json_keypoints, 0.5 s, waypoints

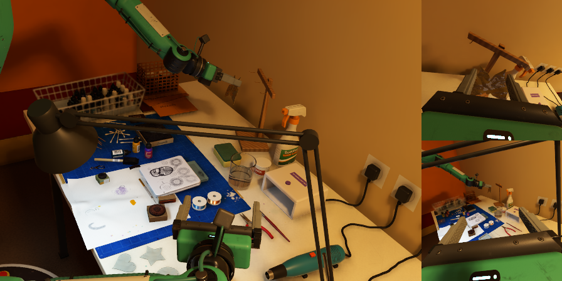R 684 -91 344, -8 99 -7, 99 9 10, 110. L 588 648 242, 85 38 -36, 48 -84 25, 62. Camera 737 -656 845, -13 83 -54, 97 22 11
{"right": {"points": [693.7, -210.3, 352.3, 619.2, -96.9, 337.3, 748.0, -85.1, 350.2]}, "left": {"points": [485.7, 602.5, 284.3, 607.7, 614.0, 251.8, 568.4, 682.6, 231.3]}}

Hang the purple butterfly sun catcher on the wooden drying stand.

{"right": {"points": [693.4, -211.2, 352.2, 618.8, -97.8, 337.3, 747.6, -86.0, 350.3]}, "left": {"points": [491.8, 604.3, 282.4, 613.7, 616.6, 251.2, 576.5, 684.2, 233.0]}}
